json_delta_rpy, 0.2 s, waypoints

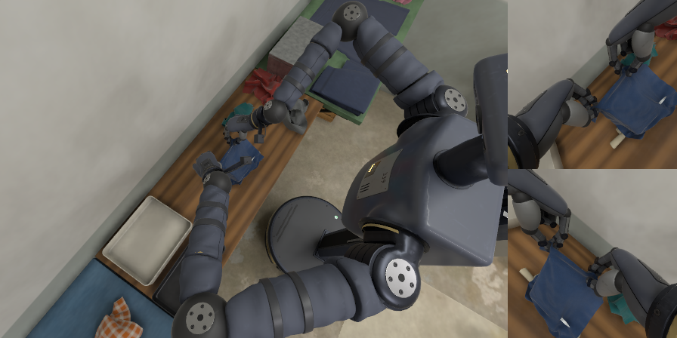R 545 9 130, 3 18 -98, 97 24 7, 0, tips 16 44 122, 23 56 125, 6 55 124, -10 43 56, -22 42 51. L 544 129 129, -1 -19 -98, -92 39 -7, 0, tips 17 -45 122, 24 -57 126, 5 -53 124, -10 -43 56, -22 -42 51. Base. Camera 311 347 876, 14 -35 -92, -85 -52 7

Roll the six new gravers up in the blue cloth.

{"right": {"position": {"x": 0.3, "y": -8.0, "z": 2.8}, "thumb": {"thumb_x": 1.1, "thumb_y": 14.2, "thumb_z": -6.2}, "index": {"index_x": -0.9, "index_y": -9.1, "index_z": -3.2}, "middle": {"middle_x": -0.6, "middle_y": -7.0, "middle_z": -3.3}, "ring": {"ring_x": -0.1, "ring_y": 0.2, "ring_z": -0.2}, "little": {"little_x": 0.3, "little_y": 0.0, "little_z": 0.0}}, "left": {"position": {"x": 0.3, "y": -8.0, "z": 3.8}, "thumb": {"thumb_x": 1.3, "thumb_y": -15.7, "thumb_z": -7.0}, "index": {"index_x": -2.2, "index_y": 11.9, "index_z": -4.5}, "middle": {"middle_x": -0.1, "middle_y": 7.5, "middle_z": -4.6}, "ring": {"ring_x": -0.4, "ring_y": 0.4, "ring_z": -0.1}, "little": {"little_x": 0.7, "little_y": 0.9, "little_z": 0.6}}}
